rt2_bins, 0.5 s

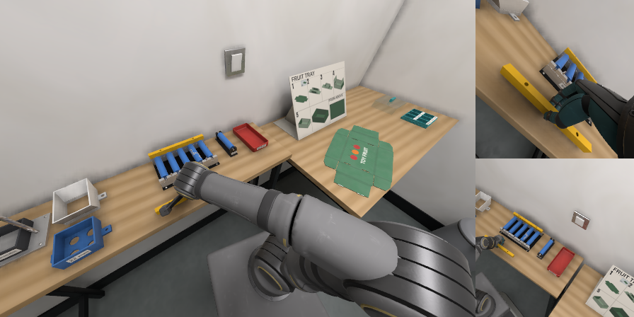R 323 186 24, 0 0 -100, 97 23 0, 7, tips 13 29 104, 18 49 105, 3 50 105. Camera 14 131 478, 64 -24 -73, -35 -94 0

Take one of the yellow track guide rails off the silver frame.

0 128 128 126 128 128 128 255 126 122 132 128 133 131 128 131 130
